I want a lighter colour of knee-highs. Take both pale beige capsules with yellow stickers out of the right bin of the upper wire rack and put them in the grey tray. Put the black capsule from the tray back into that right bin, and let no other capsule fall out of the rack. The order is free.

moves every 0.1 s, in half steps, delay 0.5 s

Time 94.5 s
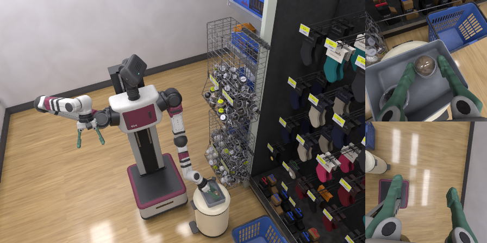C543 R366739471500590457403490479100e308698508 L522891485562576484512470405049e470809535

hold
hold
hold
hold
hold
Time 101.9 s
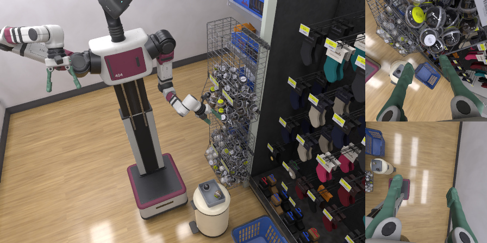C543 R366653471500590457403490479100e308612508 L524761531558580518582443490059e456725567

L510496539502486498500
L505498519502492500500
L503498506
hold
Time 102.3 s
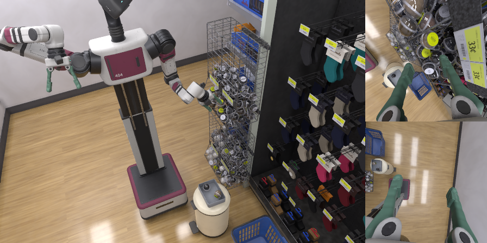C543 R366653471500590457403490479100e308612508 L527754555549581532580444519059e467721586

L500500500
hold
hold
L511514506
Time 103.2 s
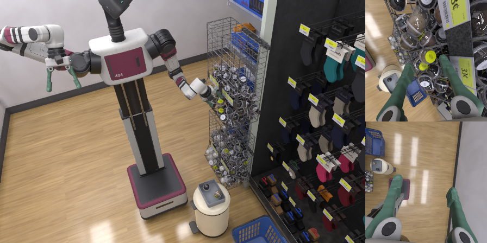C543 R366653471500590457403490479100e308612508 L530755560547581535579443524059e471719591

L507516507
L507512505500502500485
hold
L502502500
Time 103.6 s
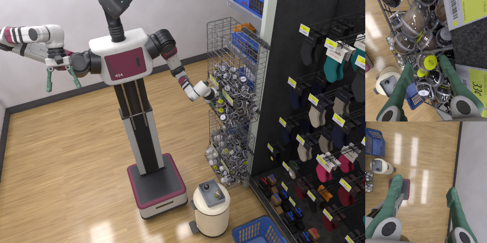C543 R366653471500590457403490479100e308612508 L534762563547581536578443525059e474717594

hold
hold
L500500500
hold
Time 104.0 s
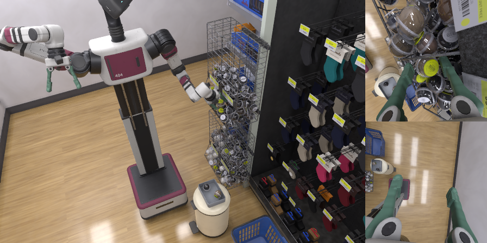C543 R366653471500590457403490479100e308612508 L536764565547581536579443525059e475716595

hold
hold
L500500500500498500505
hold
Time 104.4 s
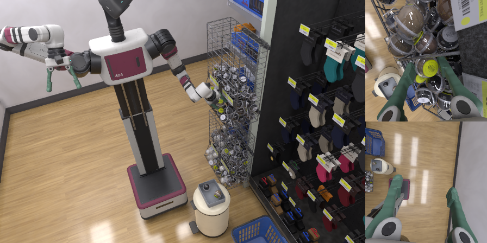C543 R366653471500590457403490479100e308612508 L536764565547581536579443525049e475716595

hold
L493488491
L485478480
L480472477
L480470475
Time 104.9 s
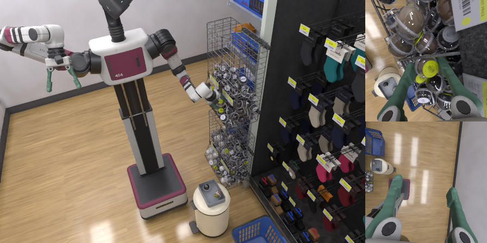C543 R366653471500590457403490479100e308612508 L536764565547581536578443525048e475716594

L481474468500502502500
L483482464
L481494450505502503500
L478508436509504505500
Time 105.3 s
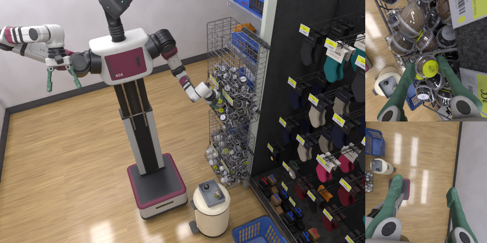C543 R366653471500590456403490479100e308611508 L534761562547581536578443525048e473718592

L476526419509510509500
L476538408510516511500
L478544404510522511500
L478548404508530511500
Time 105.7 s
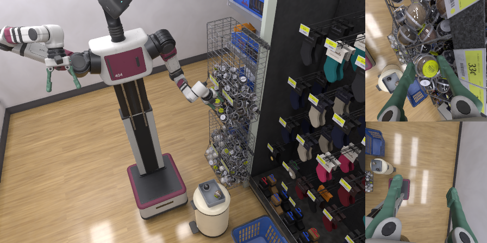C543 R366653471500590457403490479100e308611508 L529756555547581536579444524048e470722582

L478552406508536513500
L480554406508542513500
L480556408506548513500
L481558412506554513500
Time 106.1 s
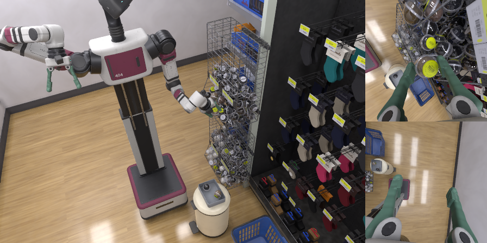C543 R366653471500590457403490479100e308612508 L524763537545581538584448512048e465726562

L484560417506556513500
L484560421504558512500
L486560429504558512500
L487558437503558510500
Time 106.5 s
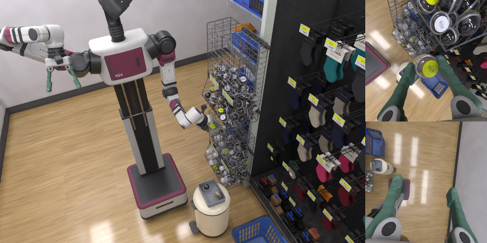C543 R366653471500590456403490479100e308611508 L520774516547582531588456484048e462725548

L488560445505560509500
L489560453505558509500
L492556461503552508500
L494550471503546506500
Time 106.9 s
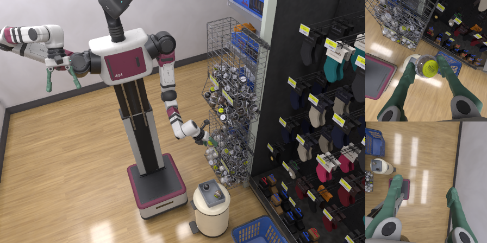C543 R366653471500590457403490479100e308612508 L516787497550585516576465446048e462724539

L497538482503536504500
L499526490500522502500
L499512496498510502500
L502504500
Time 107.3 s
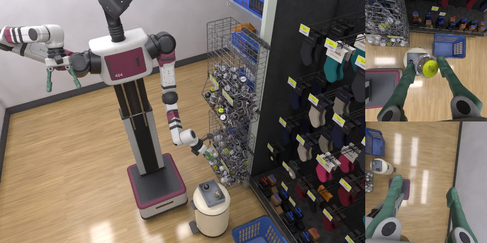C543 R366653471500590457403490479100e308612508 L513800485548588499548473417048e465721533

L502502502500500500500
hold
hold
hold
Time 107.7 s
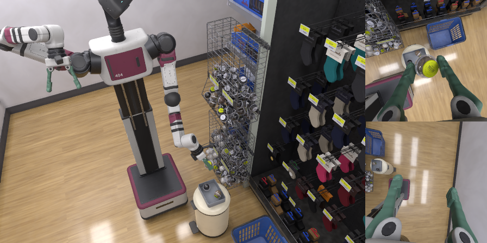C543 R366653471500590457403490479100e308612508 L512807481545589490528475407048e468720529

R500502500 L500502502e498506502
R500510500e500510502 L500510502e498512502
R500518500e500518502 L500518500e500520500
R500526500e500526502 L500526500e500526500
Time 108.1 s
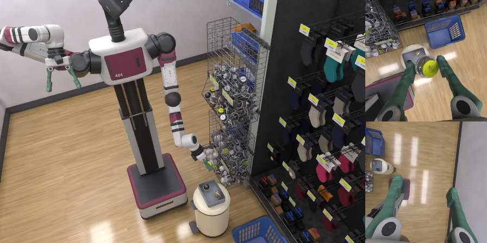C543 R366653471500590457403490479100e308612508 L512807481544589489527475407048e468720529

R500532500e500534500 L500532500e500534500
R500538500e500540500 L500538500e500538498
R500544500e499544496 L500546500e503538493
R500550500e497546492 L500552498e508534485
R500548500e499544494 L500548498e504536489
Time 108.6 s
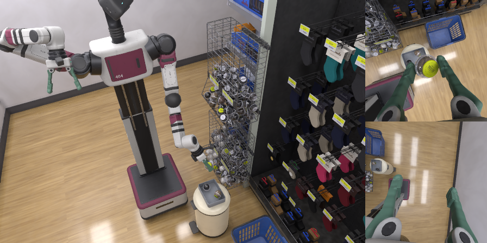C543 R366656471500590457403490479100e308615508 L512810481544589489528475407048e468724529

R500544500e500542498 L500544498e501538496
R500540502e500542500 L500540500e500542500
R500540502e500540500 L500540502e500542502
R500540500e500540500 L500540502e500540500
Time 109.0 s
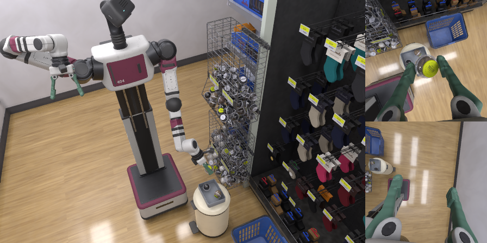C543 R366666471500590456403490479100e308625507 L512820482544589489528475407048e469732527

R500538500e500540500 L500538500e500540502
R500536500e500538502 L500536498e498542502
R500540500e500540500 L498540500e500540500
R500540500e500540500 L500540500e500540500
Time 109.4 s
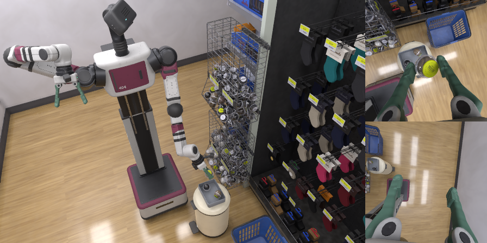C543 R366675471500590457403490479100e308634507 L512829481544589489528475407048e469741527

R500542500e500542500 L500542500e502540498
R500540500e500540500 L500542500e500540500
R500538500e500540502 L500538500e498542502
R500538502e500538502 L500538500e499542504
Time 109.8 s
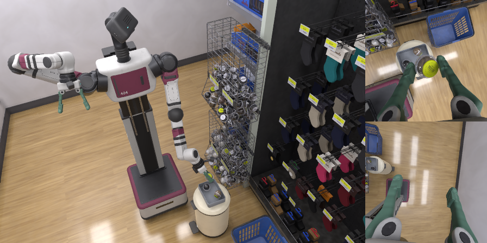C543 R366684471500590457403490479100e308643507 L512838481544589489528475407048e469749527

R500540502e500542500 L500542500e502540498
R500540500e500542500 L500542500e500540500
R500542500e500542498 L500542500e500542500
R500540500e500540500 L500540500e498542502
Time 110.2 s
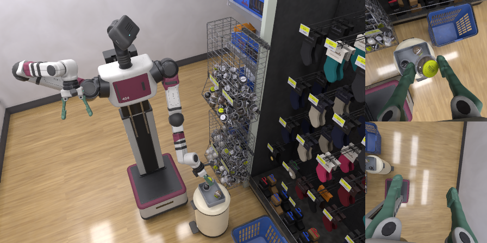C543 R366693471500590457403490479100e308652507 L512847481544589489528475407048e469758527

R500540500e500540500 L500540500e500540500
R500540500e500540500 L500538500e500540502
R500540500e500540500 L500540500e500540500
R500540500e500540500 L500542500e500540500
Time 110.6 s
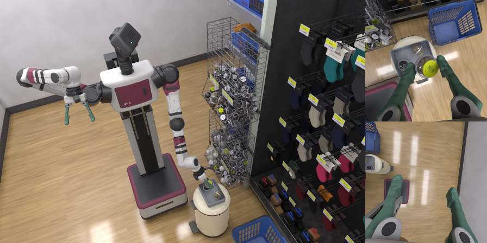C543 R366702471500590456403490479100e308661507 L512856481544589489528475407048e469768527

R500540500e500540502 L500540500e500542502
R500542500e500542500 L500540500e500540500
R500540502e500540500 L500540500e500540500
R500538502e500540502 L500538500e500542502
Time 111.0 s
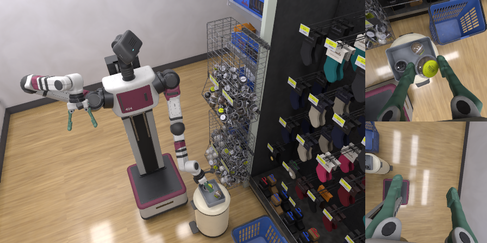C543 R366711471500590457403490479100e308670507 L512865481544589489528475407048e469776527

R500540500e500540500 L500540500e500540500
R500540500e500540500 L500540500e500540500
R500538500e500540500 L500540500e500540502
R500536500e500540502 L500538500e499542504
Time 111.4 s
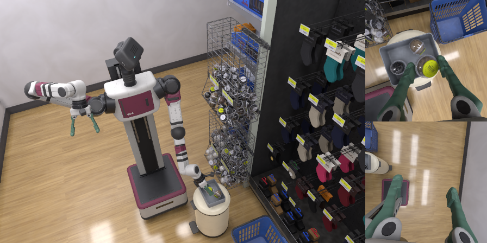C543 R366720471500590457403490479100e308679507 L512874481544589489528475407048e469785527

R500534500e501538506 L500534500e496546511
R500528500e503532510 L500526500e492546515
R500518500e501522506 L500518500e495530509
R500510500e500512502 L500512500e500514502
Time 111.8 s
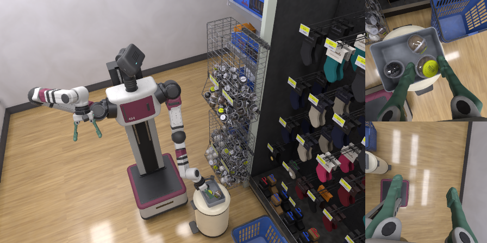C543 R366729471500590457403490479100e308688507 L512883481544589489528475407048e469794527

R500506500
hold
hold
L500500502
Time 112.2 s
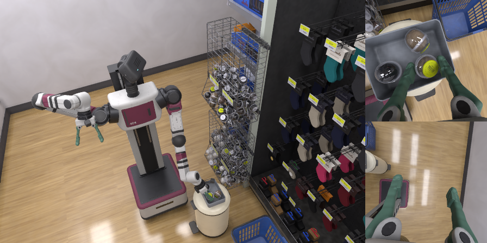C543 R366736471500590457403490479100e308694508 L512890481544589489528475407048e468803529

hold
hold
hold
L500500500500500500510
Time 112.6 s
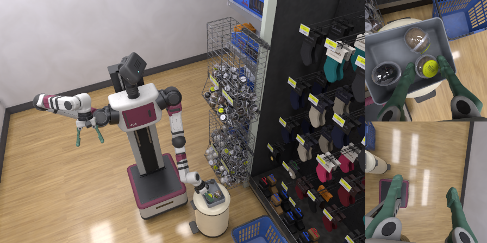C543 R366737471500590457403490479100e308695508 L512891481544589489528475407048e468804529

hold
hold
hold
hold
hold
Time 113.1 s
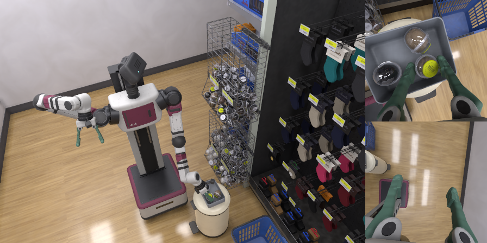C543 R366737471500590457403490479100e308695508 L512891481544589489528475407048e468804530

hold
hold
L494488501
L486474502
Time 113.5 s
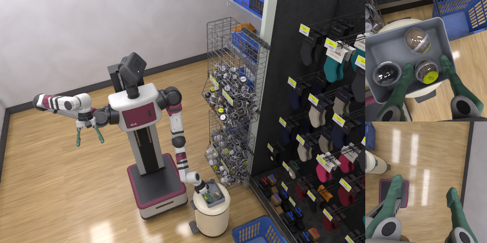C543 R366737471500590457403490479100e308695508 L512891481544589489528475407058e468804530

L483466507498496502500
L481464511497490505500
L484470515493480507500
L488478518488470512500
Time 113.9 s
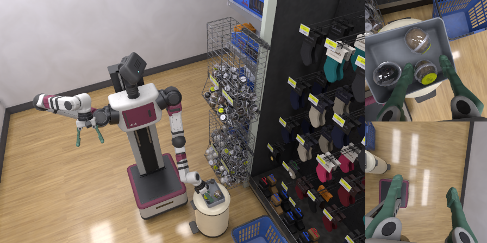C543 R366737471500590457403490479100e308695508 L512890481544589489528475407058e467804531

L493484523484460516500
L494490527483454521500
L496494529481452523500
L498498527481452521500
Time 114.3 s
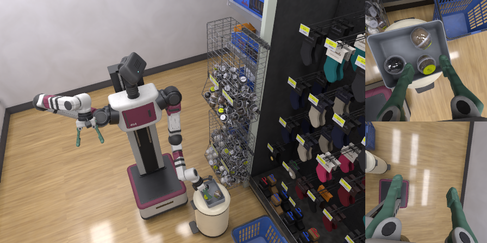C543 R366737471500590457403490479100e308695508 L508882484542590490536473411058e461807538

L500500524481452521500
L500500526481452521500
L500500526481450523500
L500500524481452523500
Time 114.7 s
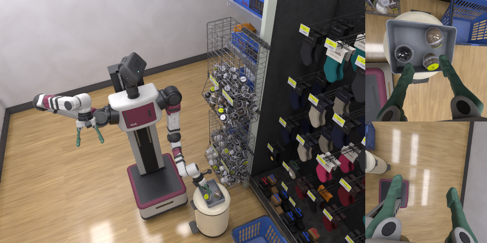C543 R366737471500590457403490479100e308695508 L506880489531594489566470431058e460808545

L500498524481452521500
L500498526481452521500
L500500524481452521500
L500500524481452521500
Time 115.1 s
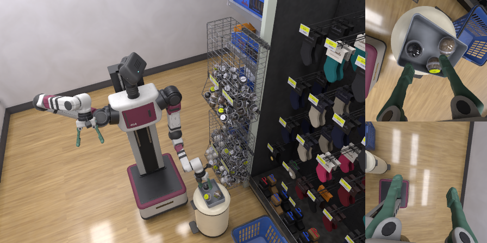C543 R366737471500590457403490479100e308695508 L506880495520597485591476466058e462809552

L499500522483458519500
L501498518486464516500
L500498512490474512500
L501500508493484507500
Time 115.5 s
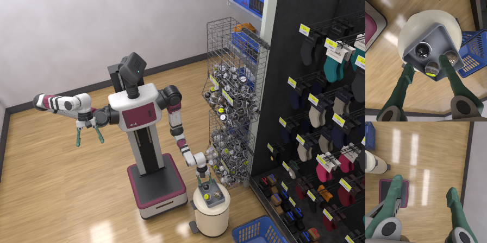C543 R366737471500590457403490479100e308695508 L506879500511596476599489504058e464810561

L501500504497492505500
L500500502498496502500
hold
hold
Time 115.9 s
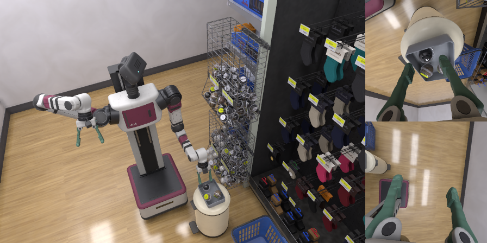C543 R366737471500590457403490479100e308695508 L506879504507594468595503531058e465809568

L501516496
L502532490
L502536488
L502536488500500498500
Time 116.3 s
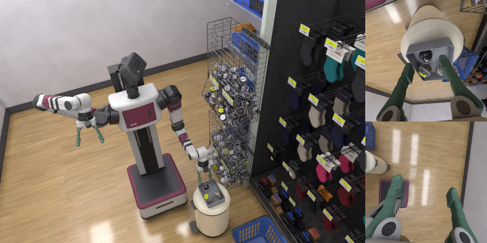C543 R366737471500590457403490479100e308695508 L506879505506594466593506535058e465809569

L502530488
L501522492
L501516494
L499514496
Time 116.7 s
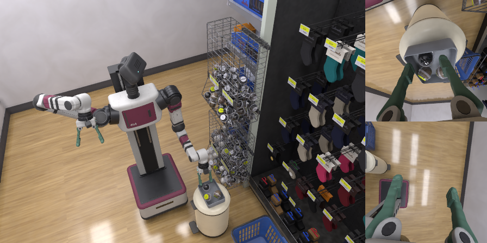C543 R366737471500590457403490479100e308695508 L506885503506594467593506535058e467810566

L500508498
hold
hold
L500500500500500500484
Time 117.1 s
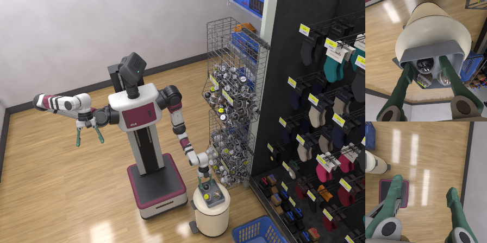C543 R366737471500590457403490479100e308695508 L507890501507594466593506535058e468810561

hold
L502502498
hold
L500500500
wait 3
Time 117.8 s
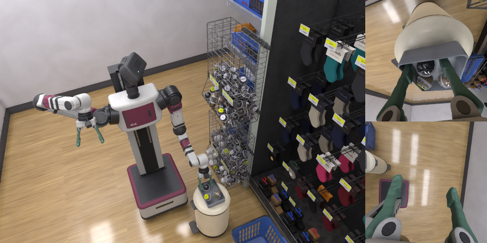C543 R366737471500590457403490479100e308695508 L507891501507594466593506535058e469810560

hold
hold
hold
hold
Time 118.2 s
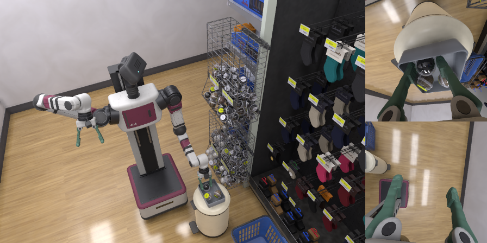C543 R366737471500590457403490479100e308695508 L507891501507594466593505535045e469810560

R500498500 L500498500
R500490500e500490500 L500490500e502490500
R500480500e500478500 L500480500e502478498
R500470502e500470498 L500470500e502468498
R500462502e500462500 L500462500e502462500
R500454500e501456504 L500454500e500458502
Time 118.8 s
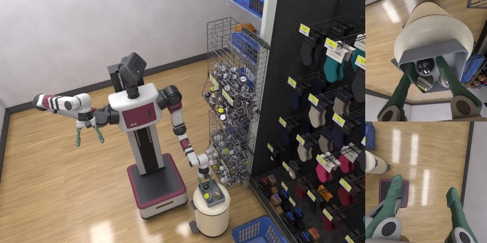C543 R366737471500590457403490479100e308695508 L507891501507594466593505535045e469810560

R500446500e503452510 L500446500e499458506
R500450500e503454506 L500450500e499458504
R500458500e500458500 L500458500e502458500
R500458500e500458500 L500458500e502458500
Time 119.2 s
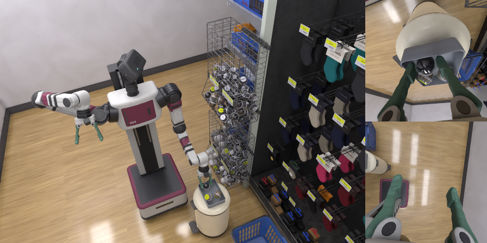C543 R366730471500590457403490479100e308689508 L507885501507594466593506535045e469803560

R500460500e500460500 L500460500e502458500
R500460500e500460500 L500460500e502460500
R500462500e500460498 L500462500e502460498
R500460500e500458500 L500460500e502458500
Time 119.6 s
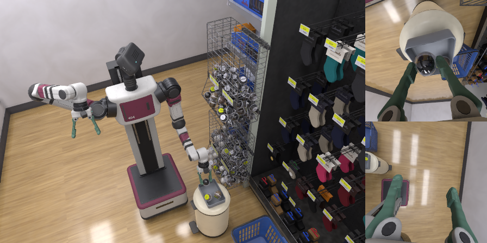C543 R366719471500590457403490479100e309678509 L507874501507594466593506535045e468794561

R500458500e500458500 L500458500e500458500
R500456500e500458502 L500456500e500458500
R500458500e500458502 L500456500e500458500
R500462500e500460498 L500460500e502458498
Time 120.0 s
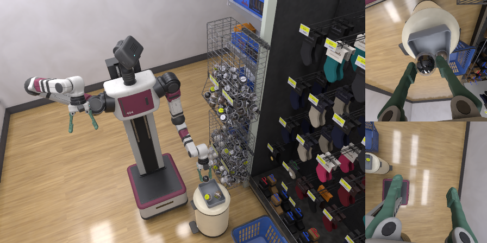C543 R366710471500590457403490479100e309669509 L507865501507594466593506535045e468785561

R500460500e500460500 L500460500e502458500
R500460500e500460500 L500460500e502460500
R500458500e500460500 L500460500e500460500
R500460500e500460500 L500462500e502460500
